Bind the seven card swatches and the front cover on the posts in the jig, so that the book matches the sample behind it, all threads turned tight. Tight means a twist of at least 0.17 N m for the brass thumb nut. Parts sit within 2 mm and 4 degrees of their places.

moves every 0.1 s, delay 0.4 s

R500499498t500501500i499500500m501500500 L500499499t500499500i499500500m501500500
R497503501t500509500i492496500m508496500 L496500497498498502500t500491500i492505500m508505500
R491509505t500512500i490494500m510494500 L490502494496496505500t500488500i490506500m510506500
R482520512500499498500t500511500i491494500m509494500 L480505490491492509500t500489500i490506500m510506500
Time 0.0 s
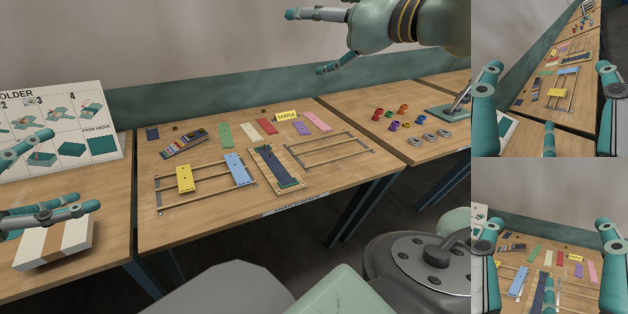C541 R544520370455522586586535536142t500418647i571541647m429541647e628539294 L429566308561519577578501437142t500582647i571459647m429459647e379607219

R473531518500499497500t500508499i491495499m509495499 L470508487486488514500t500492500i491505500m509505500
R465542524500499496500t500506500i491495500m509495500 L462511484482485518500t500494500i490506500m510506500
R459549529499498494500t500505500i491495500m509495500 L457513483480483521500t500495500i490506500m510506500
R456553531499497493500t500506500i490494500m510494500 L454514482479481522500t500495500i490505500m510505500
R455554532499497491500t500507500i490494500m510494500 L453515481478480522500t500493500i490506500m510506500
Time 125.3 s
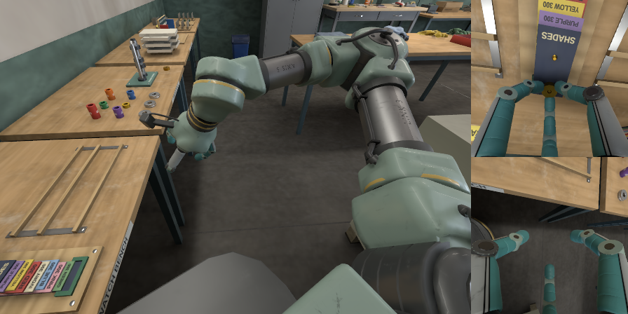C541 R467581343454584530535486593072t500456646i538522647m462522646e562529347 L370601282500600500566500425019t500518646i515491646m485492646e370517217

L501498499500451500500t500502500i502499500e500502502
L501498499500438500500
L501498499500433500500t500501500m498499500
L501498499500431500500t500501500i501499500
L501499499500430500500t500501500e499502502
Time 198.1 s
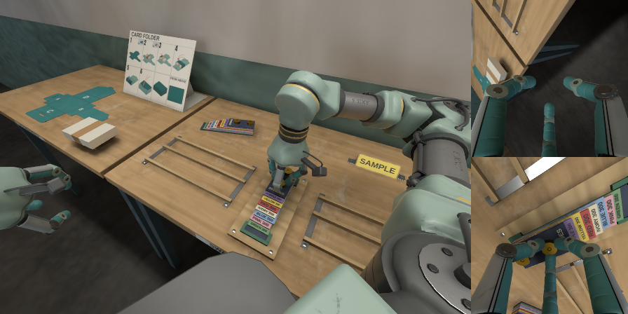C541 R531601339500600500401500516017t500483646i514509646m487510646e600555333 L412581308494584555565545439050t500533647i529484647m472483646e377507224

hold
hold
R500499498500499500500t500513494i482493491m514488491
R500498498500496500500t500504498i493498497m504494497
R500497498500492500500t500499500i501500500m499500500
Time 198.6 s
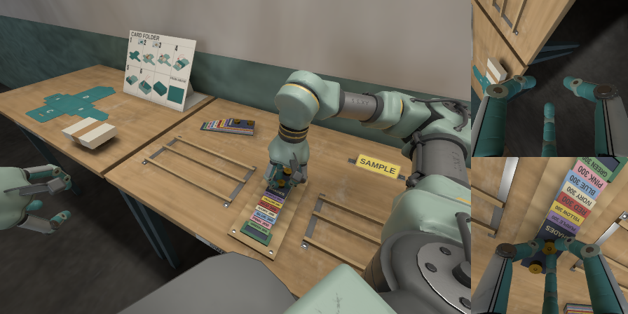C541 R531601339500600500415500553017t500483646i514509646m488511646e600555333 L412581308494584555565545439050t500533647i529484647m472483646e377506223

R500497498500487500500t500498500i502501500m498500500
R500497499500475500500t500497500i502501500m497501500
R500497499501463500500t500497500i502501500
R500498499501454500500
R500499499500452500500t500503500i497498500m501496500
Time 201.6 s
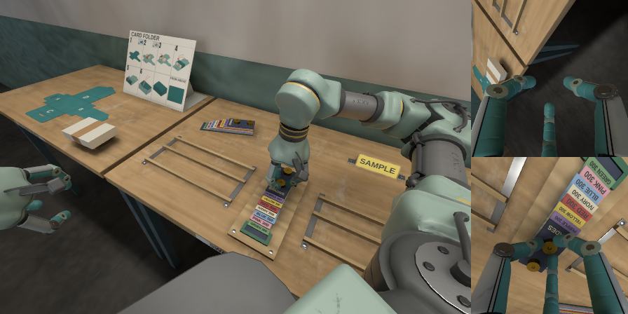C541 R531600339500600500408500540024t500480645i519505646m486514646e599555333 L412581308494584555565545439050t500533647i529484647m472483646e376507223

R507495510500445500500
R508497512500442500500
R508498513500440500500
R508498513501439500500
R508498513501439500500
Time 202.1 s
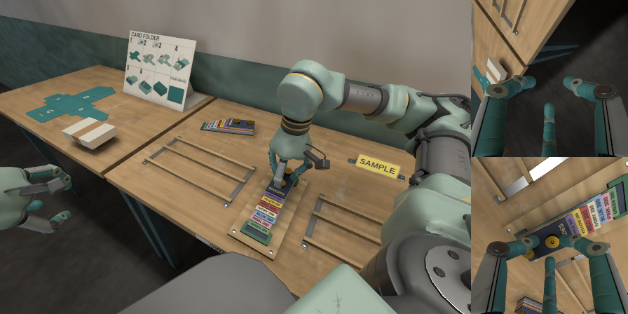C541 R532597341500600500401500483037t500473646i523513647m477514646e601552332 L412581308494584555565545439050t500533647i529484647m472483646e376507224

R508499513501440500500
R508500512501442500500
R507502510501447500500
R505504507500454499500
R503506504500463499500
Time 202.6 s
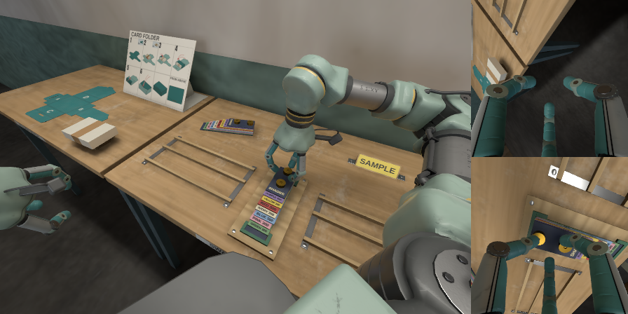C541 R535597347500600500446500416038t500473646i523513647m477513646e603551331 L412581308494584555565545439050t500533647i529484647m472483646e376507223

R501507501500473500500
R500507500501482500500t500501500i498499500
R500506499t500505498i492496497m506496498
R500504499t500503500i497499500m502499500
R500503499500499500500t500510501i492495501m508495501
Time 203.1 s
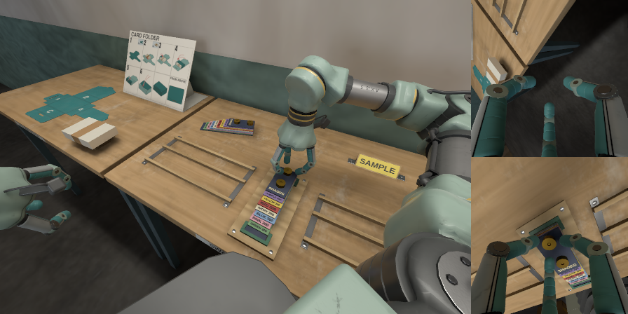C541 R537599350500600500504500400038t500473646i523513647m477513646e604551330 L412581308494584555565545439050t500533647i529484647m472483646e376507223

R500501499500501500500t500509501i493496501m508496501
R500500499500503500500t500505500i499499500m505497500
R500500498500505500500t500506496i490495494m508495495
R500500498500506500500t500513493i482490489m516491490
R500499498500517500500t500517490i477487485m520488486
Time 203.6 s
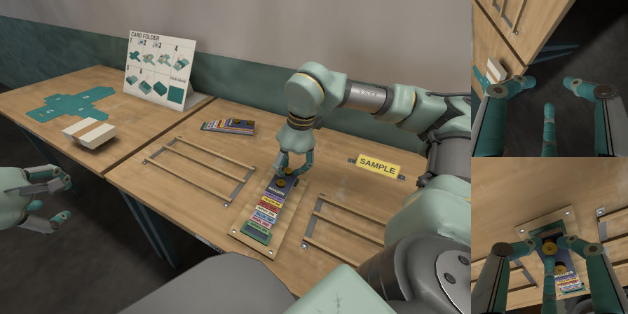C541 R538601350500600500513500401025t500481647i517510647m482510647e604551329 L412581308494584555565545439050t500533647i529484647m472483646e376507223

R500499499500536500500i478488487m519489488
R500498499500554500500t500515492i478490487e498500501
R499498499500565500500m518488488
R499498499500570500500m518487488
R499498499500571500500
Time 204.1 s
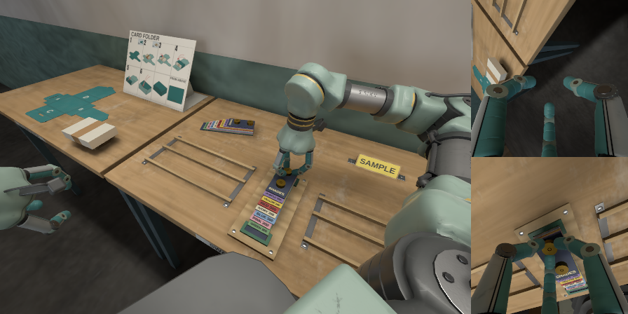C541 R538602350500600500495500400018t500484645i515507645m486509645e604552329 L412581308494584555565545439050t500533647i529484647m472483646e376507223

R500498499500572500500
R500498499500572500500
R500498499500560500500i477493487m517486488
R500498499500539500500
hold
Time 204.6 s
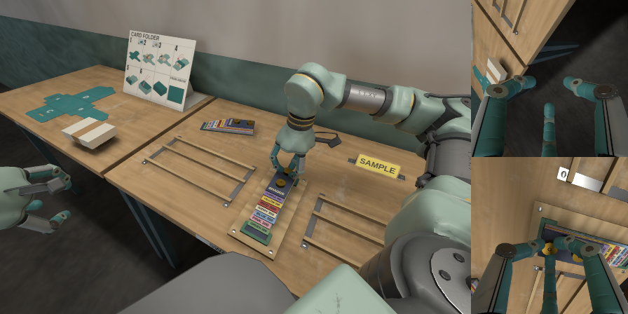C541 R538601350500600500422500437018t500484645i516506645m486510645e604552330 L412581308494584555565545439050t500533647i529484647m472483646e376506223

hold
hold
Ri476494487m516485488
R499498499501503500500
R499498499501517500500
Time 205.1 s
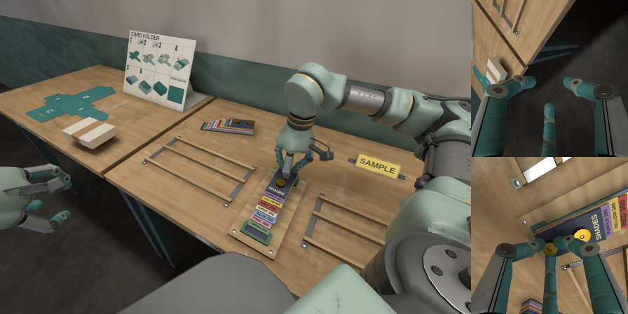C541 R538602350500600499400500495018t500484645i516506645m486510645e604554330 L412581308494584555565545439050t500533647i529484647m472483646e376507223

R499498499501534500500
R500498498500546500500i476495487m516485488
R500498498500550500500e499501502
R500498498500537500500
R500498499500522500500
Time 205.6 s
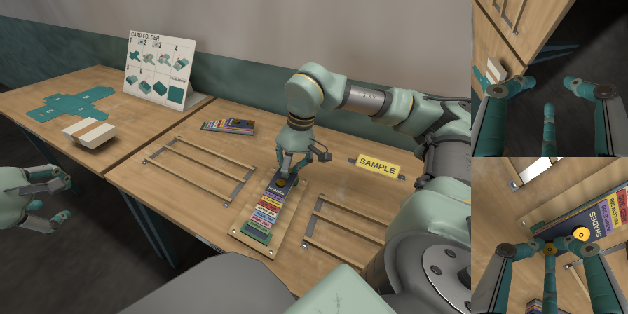C541 R537601350500600500401500510018t500484645i516506645m486509645e604554330 L412581308494584555565545439050t500533647i529484647m472483646e376507223

hold
R500498499i475495487m516483488
hold
hold
R500498499500499500500t500508497i487496495m509491495
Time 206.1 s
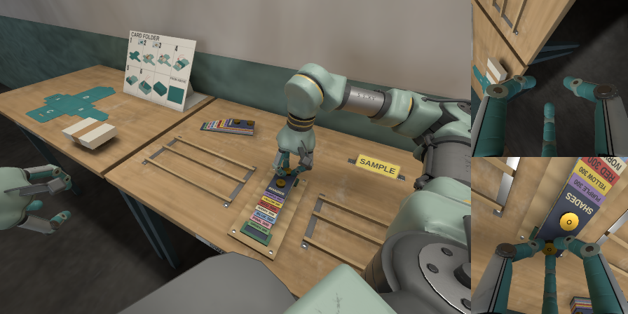C541 R538602350500600500415500553018t500484645i516507645m486510645e604555330 L412582308494584555565545439050t500533647i529484647m472483646e376507224

R500498499500496500500t500501500i499500500m501500500
R500497499500492500500t500499500i501501500m499501500
R500497499500487500500t500498500i502502500m497501500
R500497499500474500500t500497499
R500497499500461500500i501501499
R500497499501452500500
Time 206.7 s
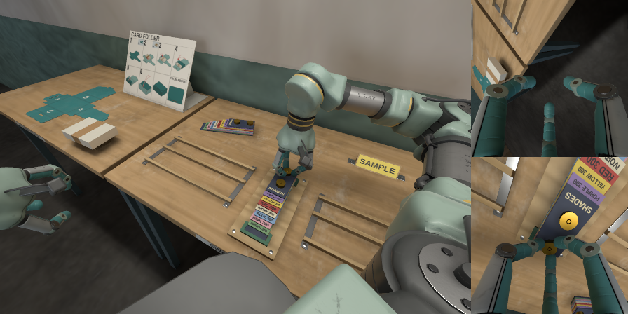C541 R538602350500600500414500550021t500482646i517507646m485512646e604554330 L412582308494584555565545439050t500533647i529484647m472483646e376507224

R499498499501449500500t500502501i496500501m501497501
R499499498501457500500t500508501i497501501m502497501
R500501498500468500500t500505501i496500501
R500501499500483500500t500499500i499500500m501499500
R500501499500498500500t500505497i491494496m510495495
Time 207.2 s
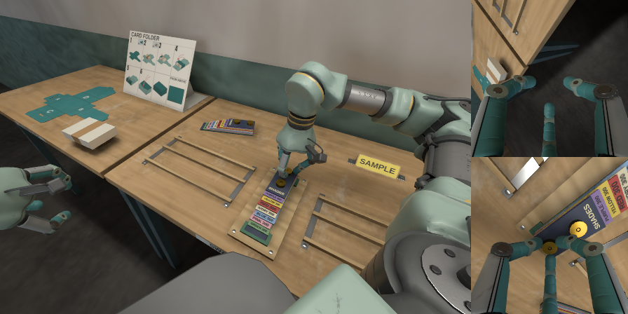C541 R538601350500600500400500502025t500480645i518509646m483511646e604554330 L412582308494584555565545439050t500533647i529484647m472483646e376507224

R499500499500523500500t500513493i483489490m519490489
R500499499500545500500t500516492i480487487m522489487
R500499499500562500500t500514493i483489489m518490489e498502503
R500499498500565500500t500512494i484493491m513490492
R500499498500549500500t500513493i479494489m512487491
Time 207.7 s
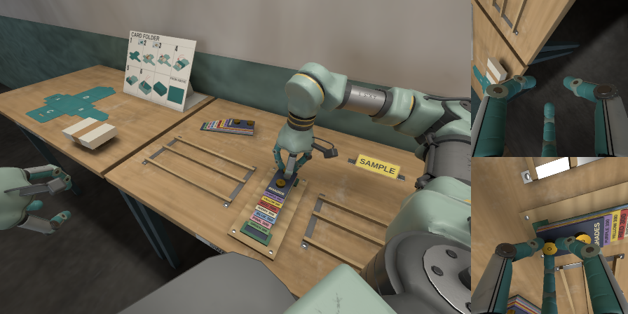C541 R538602350500600500402500482019t500483646i515509646m485509646e604554330 L412582308494584555565545439050t500533647i529484647m472483646e377507224

R499499498500528500500t500515492i475496488m512484490
R499498499500512500500t500513494i478500491m510483492
Rt500514493i477500490m511480490
Rt500516492i474500488m513478488
Ri474501488m513477488
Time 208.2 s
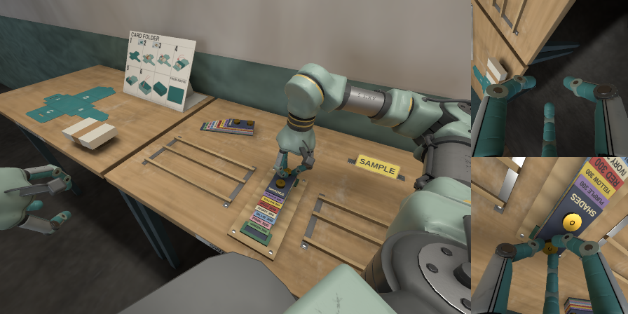C541 R538602350500600500414500551017t500484645i517501645m490513645e604555330 L412582308494584555565545439050t500533647i529484647m472483646e376507224

R500498499500499500500t500508496i488498494m509490494
R500498499500496500500t500499500i501500500m501500500
R500498499500494500500t500498500i502501500m499501500
R500497498500492500500t500497500i502502500m497501500
R500495498500490500500t500500499i499501500m499499500
R500490498500488500500t500499500i500502500m498500500
